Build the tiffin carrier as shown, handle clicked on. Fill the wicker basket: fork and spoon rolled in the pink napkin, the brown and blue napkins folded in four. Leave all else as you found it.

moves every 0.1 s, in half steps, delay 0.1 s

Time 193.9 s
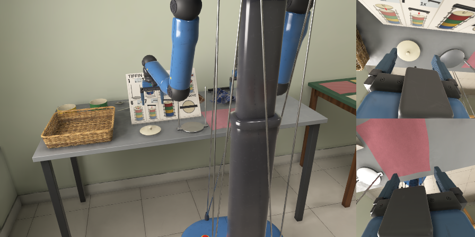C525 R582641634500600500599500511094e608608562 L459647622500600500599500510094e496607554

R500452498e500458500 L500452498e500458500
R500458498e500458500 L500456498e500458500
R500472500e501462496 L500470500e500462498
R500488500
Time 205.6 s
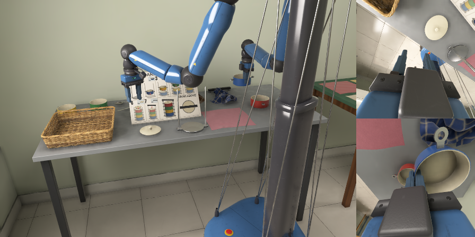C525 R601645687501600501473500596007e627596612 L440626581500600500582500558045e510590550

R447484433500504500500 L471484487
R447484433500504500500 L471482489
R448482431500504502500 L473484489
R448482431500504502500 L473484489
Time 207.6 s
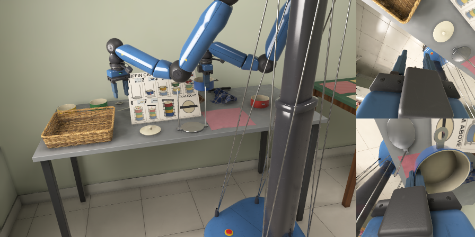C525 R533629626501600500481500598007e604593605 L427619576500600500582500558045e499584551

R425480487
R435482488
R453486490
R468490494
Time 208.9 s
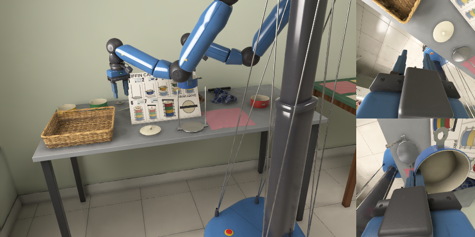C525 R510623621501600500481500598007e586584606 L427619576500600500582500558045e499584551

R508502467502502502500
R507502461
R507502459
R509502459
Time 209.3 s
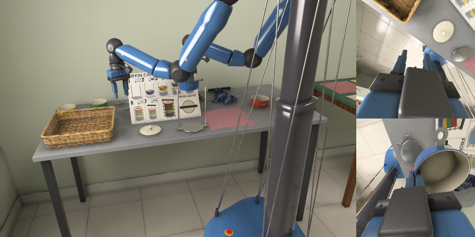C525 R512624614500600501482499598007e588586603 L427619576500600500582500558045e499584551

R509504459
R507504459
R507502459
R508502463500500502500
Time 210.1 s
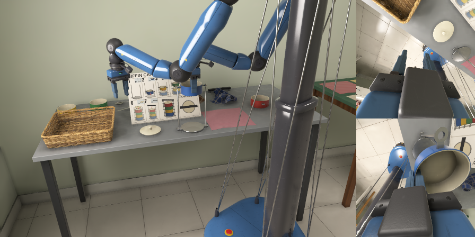C525 R515625598499600501482499598007e592588598 L427619576500600500582500558045e499584551

hold
hold
R500502500
R500506500
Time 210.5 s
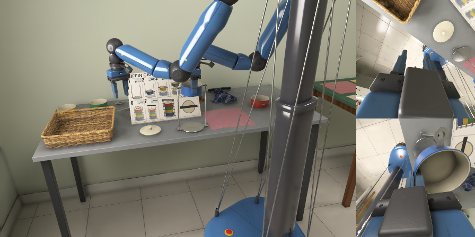C525 R515626597499600500482500598007e592588597 L427619576500600500582500558045e499584551

R500508500
R500512500
R500514500
R500514500
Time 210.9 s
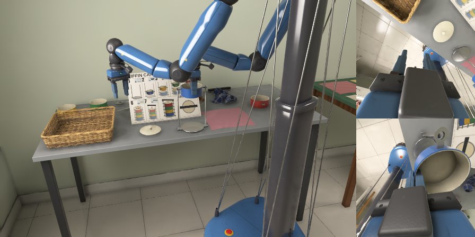C525 R515628597499600500482500598007e593589597 L427619576500600500582500558045e499584551

R500512500502498500500
R502512500
R502512500
R500512500
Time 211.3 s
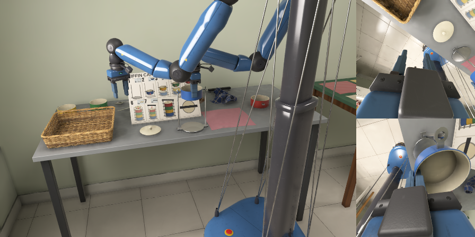C525 R515631597499600501481499598007e593589597 L427619576500600500582500558045e499584551

R500510500
R500506500
hold
hold
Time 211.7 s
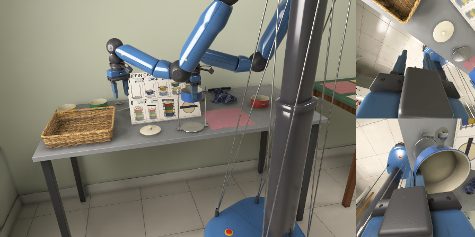C525 R515634597499600501481499598007e594589597 L427619576500600500582500558045e499584551

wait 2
R500506500
R500518500
R502530500
R502536500
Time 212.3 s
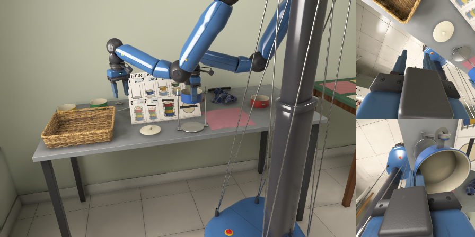C525 R515636597499600501481499598007e594589597 L427619576500600500582500558045e499584551

R502542500500500500500
R502546500
R502546500
R500546500
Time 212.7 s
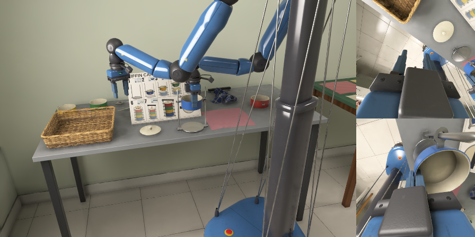C525 R515646597500600501481499598007e595590597 L427619576500600500582500558045e499584551

R500546500
R500546500
R502546500
R502544500
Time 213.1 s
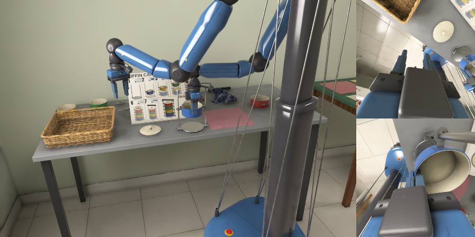C525 R515657597500600501481499598007e595589597 L427619576500600500582500558045e499584551

R500544500500500500500
R500544500
R500538500
R500530500
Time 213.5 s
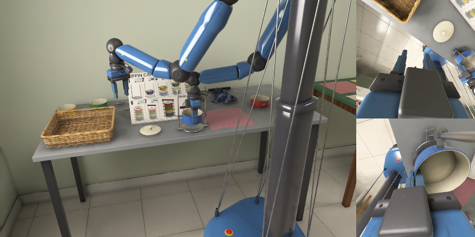C525 R515667597500600500481500598007e593589597 L427619576500600500582500558045e499584551

R500522498
R502520498
R502518500
R500514500
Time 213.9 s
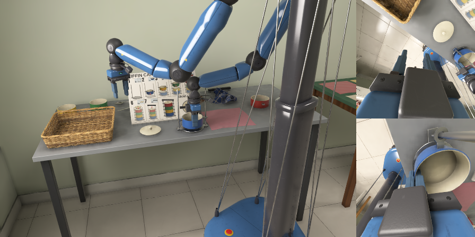C525 R515673597500600500481500598007e591588597 L427619576500600500582500558045e499584551

R500510500
R500506500
hold
hold
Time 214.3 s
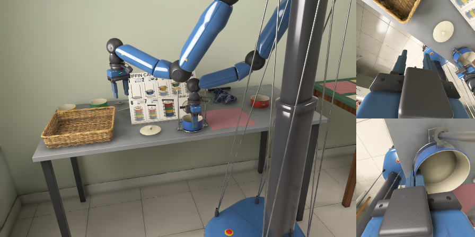C525 R515674597500600500481500598007e590587597 L427619576500600500582500558045e499584551

hold
R500502500500500500524
R500500500
hold
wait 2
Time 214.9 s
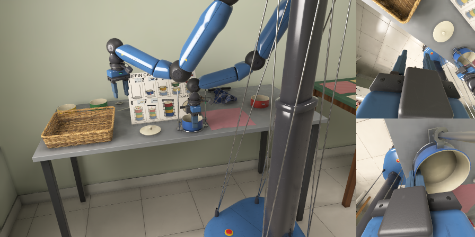C525 R515674597500600500481500598007e590587597 L427619576500600500582500558045e499584551

R502496500
R502482500
R502468500
R500450500
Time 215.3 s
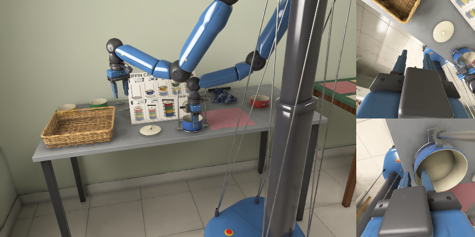C525 R515672597500600500481499598031e591588597 L427619576500600500582500558045e499584551

R500434500
R500424500
R500420500
R500418500
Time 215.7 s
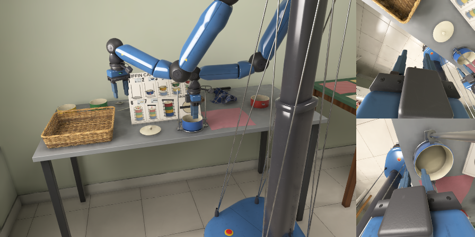C525 R515657597499600500481499598031e595589597 L427619576500600500582500558045e499584551

R502416500
R500416500
R500418500
R496418502
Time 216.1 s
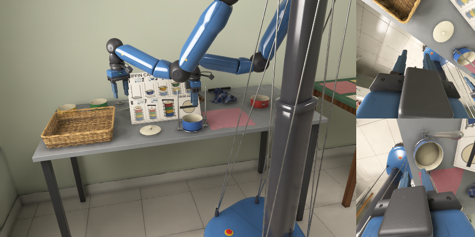C525 R515639597499600500481499598031e595590597 L427619576500600500582500558045e499584551

R492420503
R479432506
R469448506
R469464506
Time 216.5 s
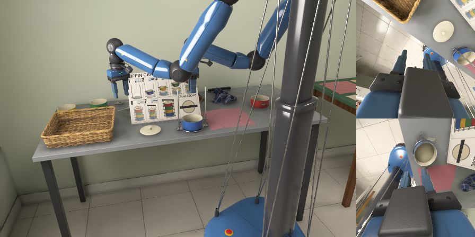C525 R512623598499600500481499598031e590587598 L427619576500600500582500558045e499584551

R475478505
R487488505
R498496502
hold
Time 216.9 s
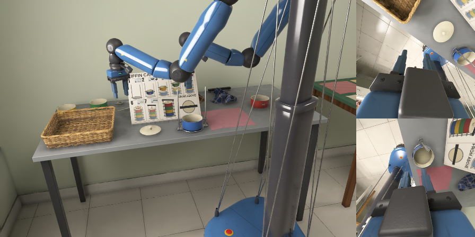C525 R508619599500600500481500598031e584584598 L427619576500600500582500558045e499584551

hold
hold
B500501498
B499504496
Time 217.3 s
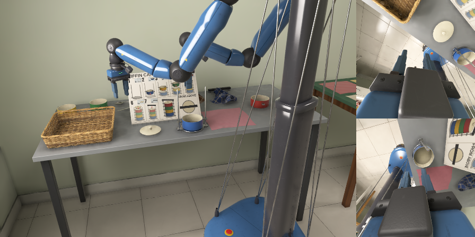C525 R508619599500600500481499598031e584584598 L427619576500600500582500558045e499584551

B499508493
B499511489
B498514486
B497517484
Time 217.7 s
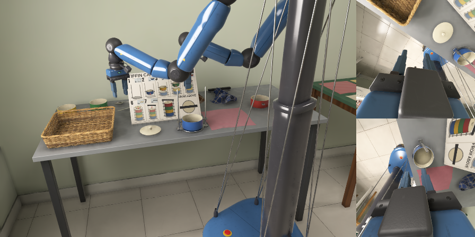C525 R507619599499600500483500599031e583584596 L426618577500600500583500556045e497584551

B497520481
B498523478
B497526475
B497528472
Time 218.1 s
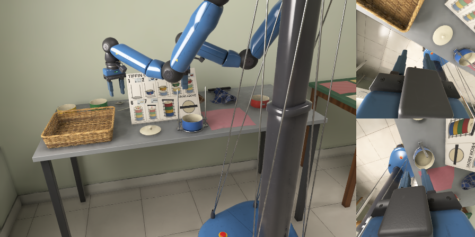C525 R503619598499600501490499599031e579584591 L420618582500600500587500550045e491584551

B496531470
B496533468
B496536465
B496538462
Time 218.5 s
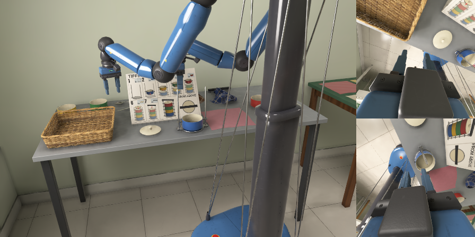C525 R497619598500600501499499600031e573584584 L413619590500600500591500542045e481584552

B496540461
B496542460
B495544458
B495545455
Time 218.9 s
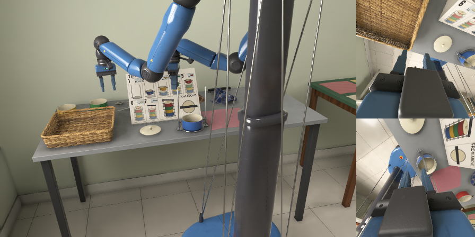C525 R490619598500600501511499599031e563584576 L406619601500600500595500530045e468584555

B495546454
B495548453
B495549452
B495550451
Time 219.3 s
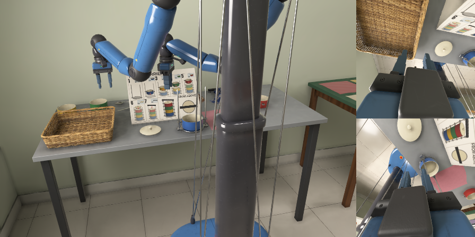C525 R482619600500600501525499597031e552584567 L399618614500600500599500516045e455584560

B495551450
B495552450
B495552450
B495552450
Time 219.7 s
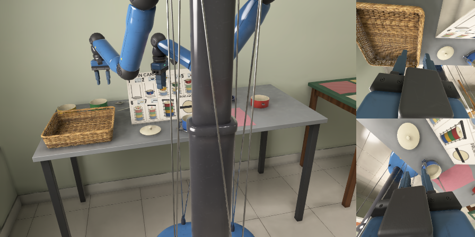C525 R473619603500600501540499592031e537584560 L393619630500600500600500501045e440584567

B495551449
B495551449
B495551450
B495551451
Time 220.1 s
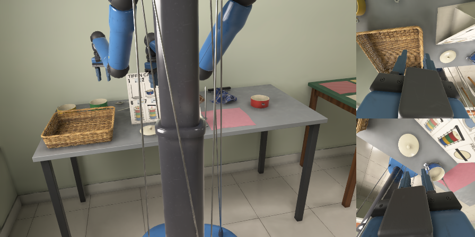C525 R466619607500600501552499585031e522584555 L390619644500600500599500488045e427584577

B495550452
B495549453
B495547454
B495546455
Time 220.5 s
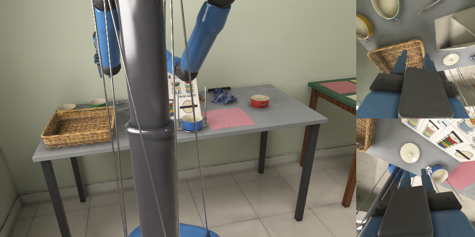C525 R458619613500600501565499576031e506584553 L389619662500600500596500471045e416584589

B496544456
B496543458
B496541460
B495539462
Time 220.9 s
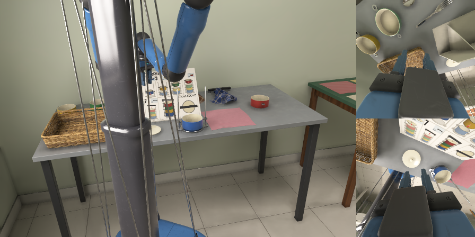C525 R452619619500600501575499566031e492584553 L391619676500600500591500459045e408584601

B496537464
B496534467
B496532469
B496529471
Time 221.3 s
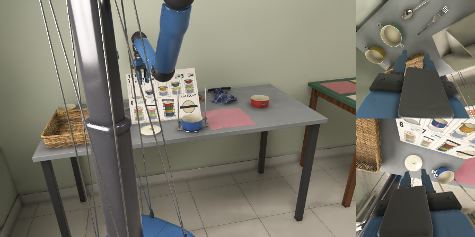C525 R449619623500600501581499559031e481584554 L393619687500600500587500450045e402584611

B497527473
B497524476
B497521479
B498518483
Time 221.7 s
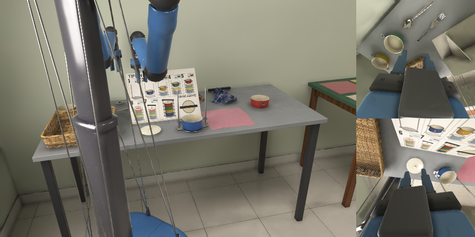C525 R446619628500600501586499551031e472584556 L397619696500600500582500443045e398584619

B498515486
B498512488
B499509491
B499506494
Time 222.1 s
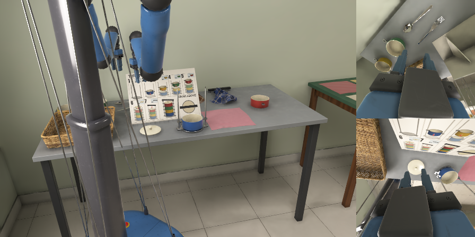C525 R445619630500600500588499548031e467584557 L398619700500600500579500439045e397584623

B499503497
hold
hold
E503500
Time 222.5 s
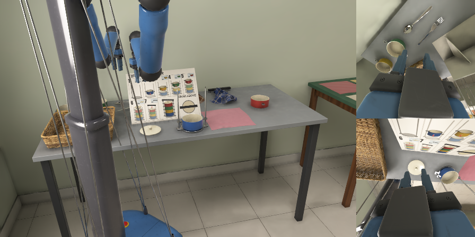C525 R445619631500600500588499547031e466584557 L399619701500600500579500439045e396584625

E519500
E547500
E581500
E611500
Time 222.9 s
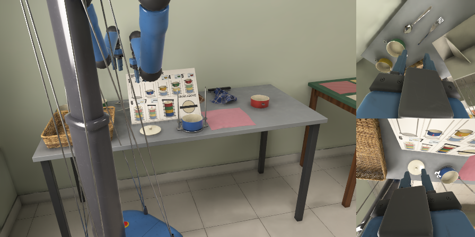C525 R445619630500600501588499547031e466584557 L399619701500600500579500439045e396584625

E634500
E647500
E649500
E640500
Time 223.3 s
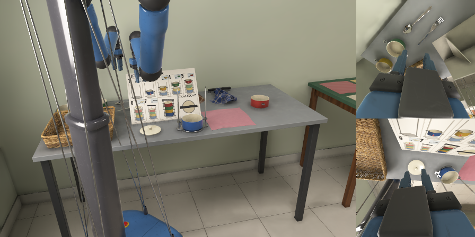C525 R445619630500600501588499547031e466584557 L399619701500600500579500439045e396584625

E620500
E590500
E555500
hold
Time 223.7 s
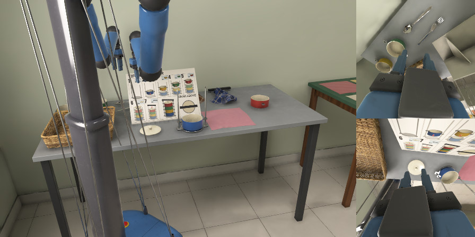C525 R445619630500600501588499547031e466584557 L399619701500600500579500439045e396584625

hold
hold
hold
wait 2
R520500502500504500500 L488502495500496500500
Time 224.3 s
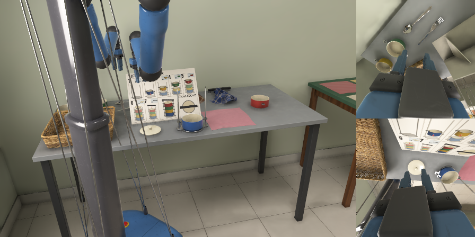C525 R445619630500600501588499547031e466584557 L399619701500600500579500439045e396584625

R542500504500508500500 L475508492500492500500
R564498506500514500500 L461512486500486500500
R580498506500518500500 L451514483500484500500
R592500507500520500500 L444516481500482500500
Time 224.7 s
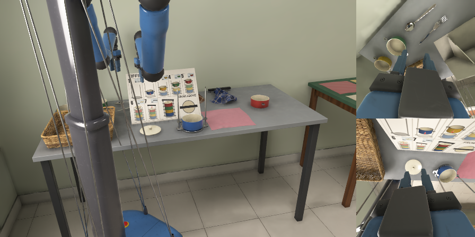C525 R453618631500600501591499542031e469584557 L394620699500600500583500444045e394585623

R600500505500520500500 L440518478500478500500
R602500504500520500500 L438518478500478500500
R602500502500522500500 L438518478500478500500
R601500498500522500500 L438518478500478502500
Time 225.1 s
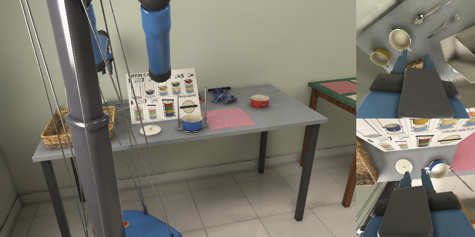C525 R474619633500600500596500527031e478585557 L381624695500600500590500457045e390587618

R601498494500522500500 L440520478500480502500
R601500490500522498500 L440524478500478500500
R600500485500522498500 L440524480500478500500
R598500481500522500500 L442526480500478500500
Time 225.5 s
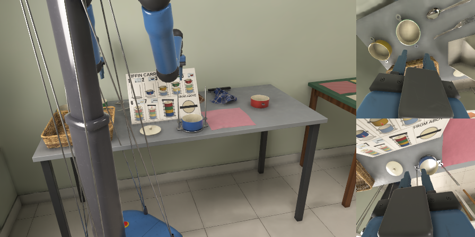C525 R494619632499600500599501513031e486585556 L369628691500600500595500470045e385589614

R599498475500520500500 L444530479500478500500
R597498471498520498500 L446534479500482502500
R598500467498522498500 L446536479500486502500
R596500463500522500500 L448538481500488500500
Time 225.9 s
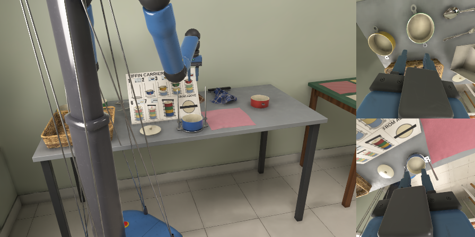C525 R518618626500600500600500494031e494585554 L355636686500600500599500488045e382590612

R592500459500522500500 L450540481500488500500
R589500454500522498500 L452542481500488502500
R587498450500522498500 L454546482500488502500
R586498446500522500500 L455548484502488500500
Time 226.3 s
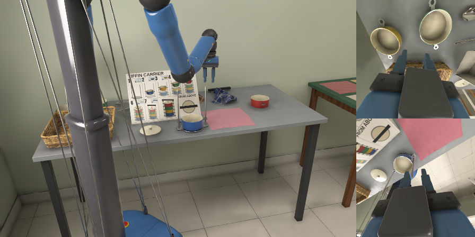C525 R539619617500600500597500478031e502585551 L343645681500600500600500497045e378590610

R584500442500522500500 L457546484502488500500
R582500438500520498500 L461542484500488500500
R578500435498520498500 L467536487500490500500
R575500433498522500500 L475526490500494502500
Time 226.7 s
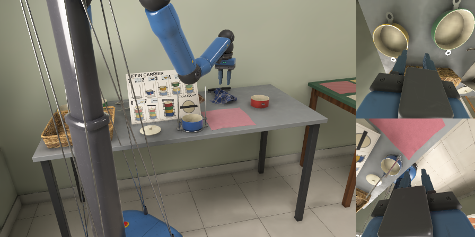C525 R555619606499600501593501464031e509585546 L335654678500600500600500505045e375589610

R571500430500522500500 L483518492500496502500
R563498434500520500500 L490510495
R554498441500516500500
R540500456500512498500
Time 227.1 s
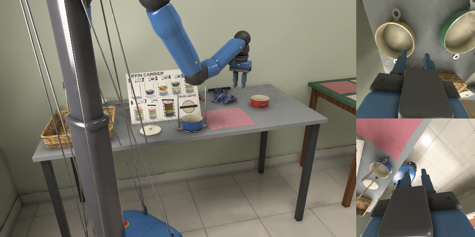C525 R573619590499600500585501448031e515585541 L330660676500600500599500510045e373588610

R527500470498508498500
R513500485498504500500
R502498496500502500500
hold
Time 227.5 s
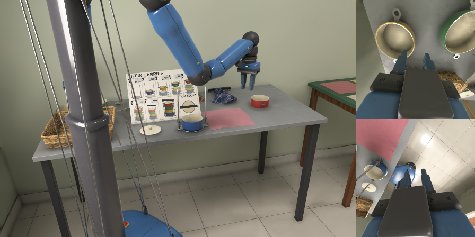C525 R579619582500600500582500442031e518585538 L330660676500600500600500510045e373588610

hold
R500500500 L498506502
L496516502
L494526501
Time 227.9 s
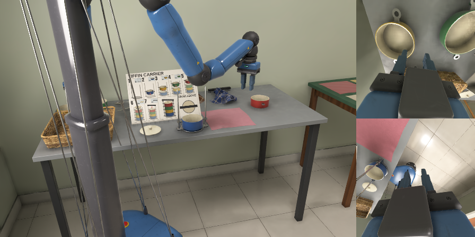C525 R579619582500600500581500442031e517585538 L330660676500600500600500510045e373588610

L492536503
L492540503502502500500
L494540503
L496540502
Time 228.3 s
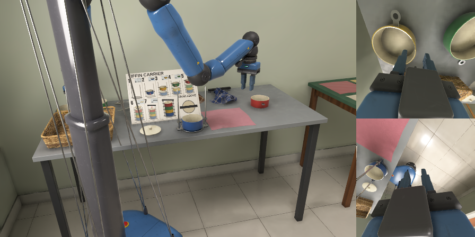C525 R579619583500600500581500442031e517585538 L328668677500600500600500509045e371587613

L498536500500500500500
L500528498
L500516500
L500508500
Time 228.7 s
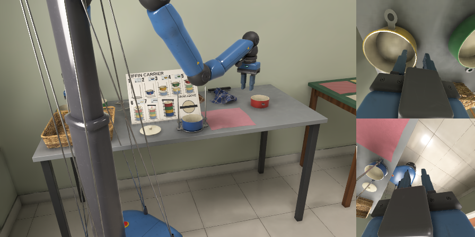C525 R579619583500600500581500442031e517585538 L328675677500600500600500509045e368584616

hold
hold
L500498500500500500460
L500500500500500500460
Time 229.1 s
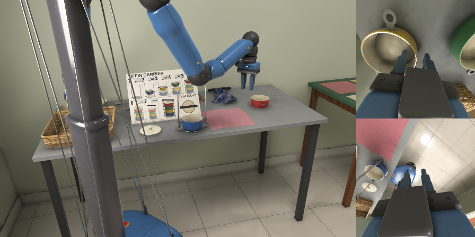C525 R579619583500600500581500442031e517585538 L328677677500600500600500509045e368584617

L500500500500500500460
L500498500500500500463
L500498500
hold
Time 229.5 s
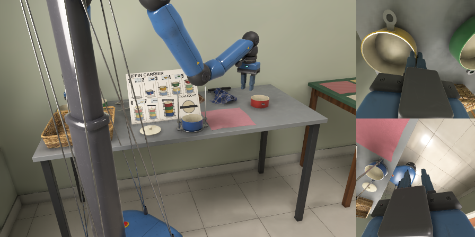C525 R579619583500600500581500442031e517585538 L328677677500600500600500509007e368584617

hold
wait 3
L502482498
L502462498
L502442498
